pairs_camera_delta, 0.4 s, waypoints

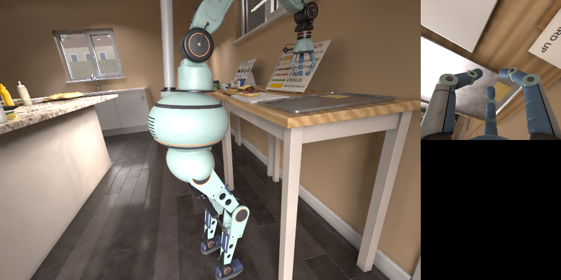R 449 -331 927, 9 94 33, 98 -15 16, 36, tips 0 -26 146, 22 13 146, -23 13 147. Base. Camera 1028, -9 -94 -32

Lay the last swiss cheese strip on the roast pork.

position x=+97 y=+31 z=-59 rotation rx=+0.0 ry=-0.3 rz=-0.6 grip=+1 index index_x=+0 index_y=+0 index_z=+0 middle middle_x=+0 middle_y=+0 middle_z=+0 | base forward=+0 left=+0 turn_left=+0.0
